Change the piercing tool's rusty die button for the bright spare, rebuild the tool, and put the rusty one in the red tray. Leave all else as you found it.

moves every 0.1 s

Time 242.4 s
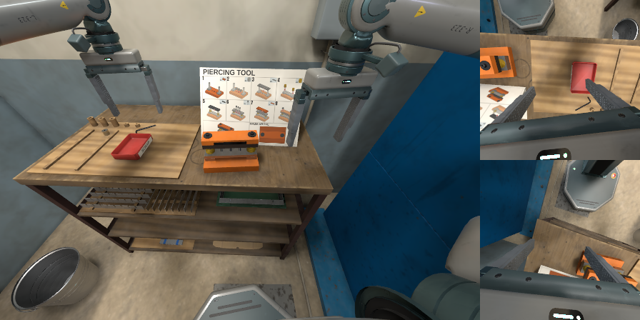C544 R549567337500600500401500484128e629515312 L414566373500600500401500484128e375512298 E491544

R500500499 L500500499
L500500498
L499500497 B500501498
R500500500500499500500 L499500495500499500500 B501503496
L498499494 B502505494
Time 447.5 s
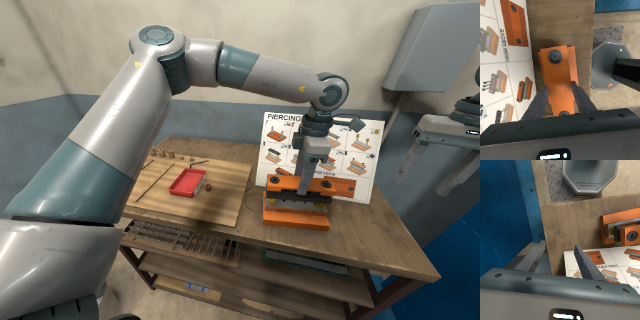C533 R614573326500600500411500546074e650526252 L544585341500600500488500401056e461503343 E522533

L499497496
L501497496
L502498497
L501498499
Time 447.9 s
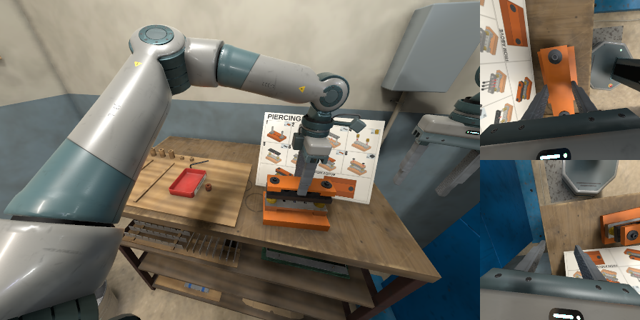C533 R614573326500600500411500546074e650526252 L544585340500600500488500401056e461503343 E522533

hold
hold
hold
hold
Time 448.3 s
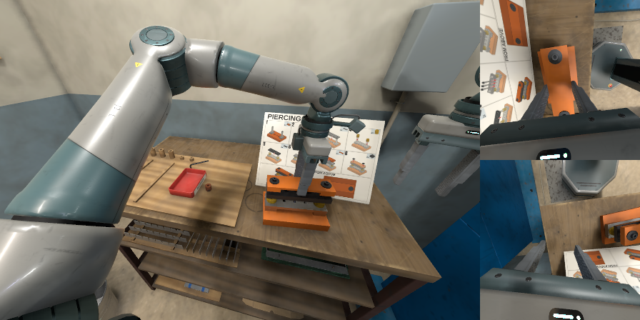C533 R614573326500600500411500546074e650526252 L544585341500600500488500401056e461504343 E522533

hold
L500497499
L500498499
L500502499
L500505498
L500507498
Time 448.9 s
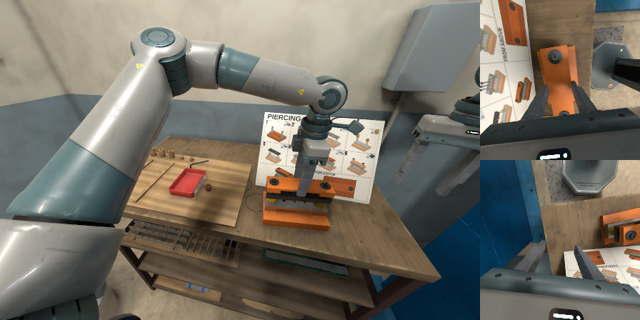C533 R614573326500600500411500546074e650526252 L544587341500600500488500401056e461504344 E522533

L500507498
hold
hold
hold
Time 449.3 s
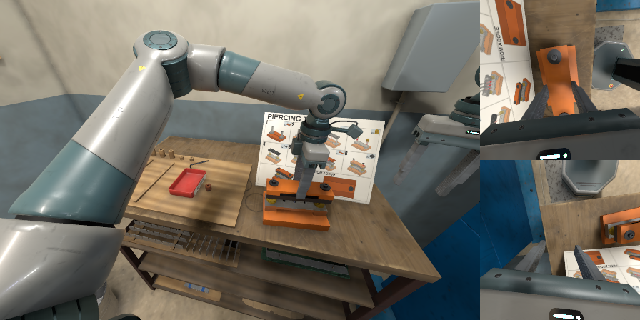C533 R614573326500600500411500546074e650526252 L544589341500600500488500401056e461505344 E522533

L500498499
hold
hold
L500500499500500499518
hold
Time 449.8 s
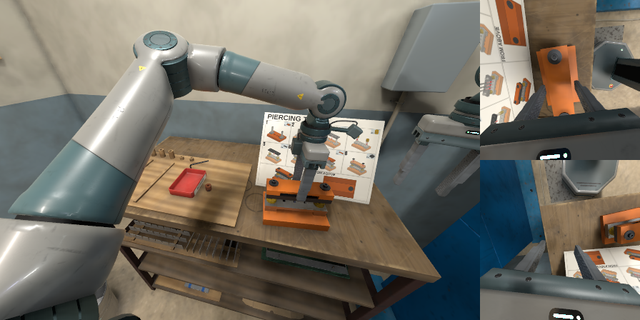C533 R614573326500600500411500546074e650526252 L544589341500600500488500401074e461505344 E522533

hold
hold
L500495499
L500483498
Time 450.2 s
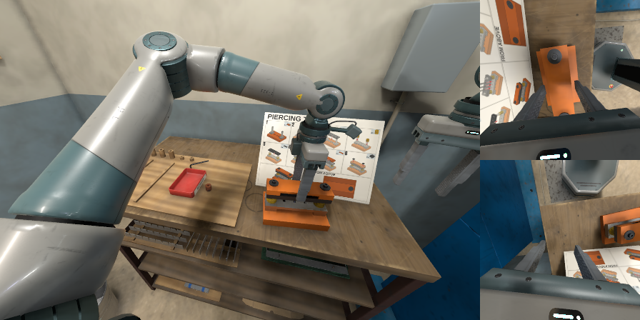C533 R614573326500600500411500546074e650527252 L544589341500600500488500401074e461506345 E522533

L499471499500494500500
L496463499500485500500e495479488
L492466499500468500500e492473484
L487475500500449500500
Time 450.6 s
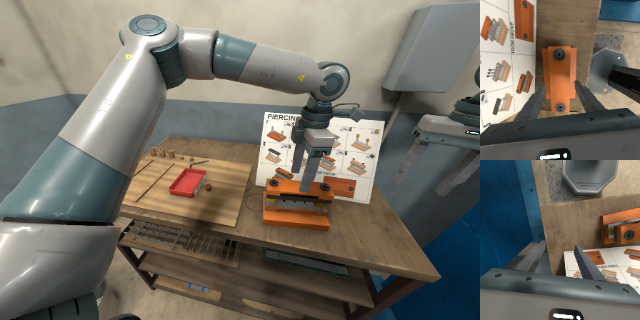C533 R614573326500600500411500546074e650526252 L543579341501600500507500400074e459500342 E522533

L483486501500434500468
L481493501500426500500e488471480
L480497502500422500500e489470478
L480498501500421500500e491469476
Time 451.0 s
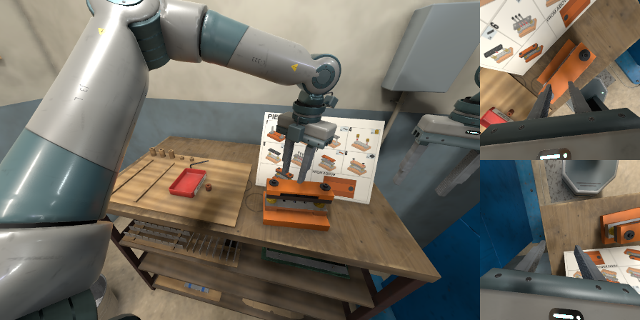C533 R614573326500600500411500546074e650526252 L538577341501600500566500425042e455491335 E522533

L480499501500420500500e493470474
L479499501500420500500e495470472
L479499501500420500500e498470470
L479498502500420500500e500470468
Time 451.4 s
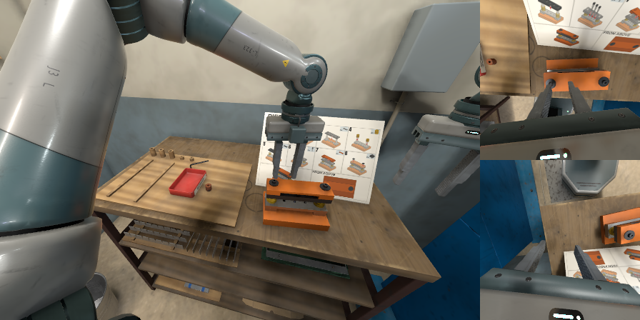C533 R614573326500600500411500546074e650527252 L531577342501600500600499510042e453481327 E522533

L481500501500423500500e499478477
L482502501500430500500e492493493
L486504501500445500500e489504506
L491503501500466500500e491508509
